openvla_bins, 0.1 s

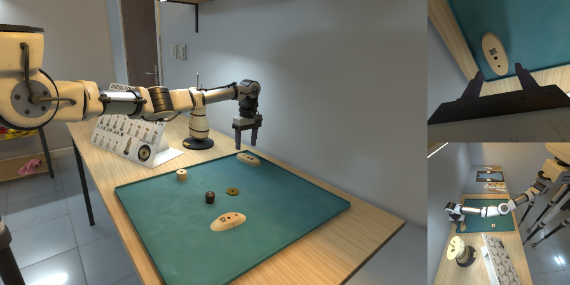R 130 9 993, -1 93 37, -85 19 -50, 68. Base. Camera 447, 2 -93 -37

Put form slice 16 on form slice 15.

129 130 128 128 121 125 158 128 128 128
